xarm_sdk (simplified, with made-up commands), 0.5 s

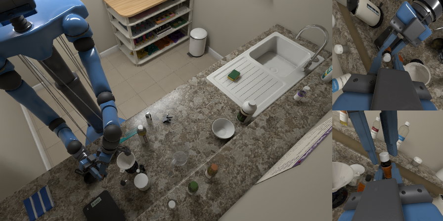R 731 -87 273, 97 21 -7, 21 -78 59, 23. L 720 -57 314, 15 -57 -81, -63 57 -52, 34. Base. Camera 1103 79 1215, -43 28 -86, 61 79 -4
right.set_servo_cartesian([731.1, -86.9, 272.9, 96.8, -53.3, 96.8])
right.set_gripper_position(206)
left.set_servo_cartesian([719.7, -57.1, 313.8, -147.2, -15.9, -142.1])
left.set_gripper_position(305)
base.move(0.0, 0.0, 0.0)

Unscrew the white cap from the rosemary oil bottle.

right.set_servo_cartesian([731.1, -86.9, 273.0, 96.6, -53.3, 97.0])
right.set_gripper_position(153)
left.set_servo_cartesian([719.5, -57.2, 313.8, -144.5, -7.2, -155.4])
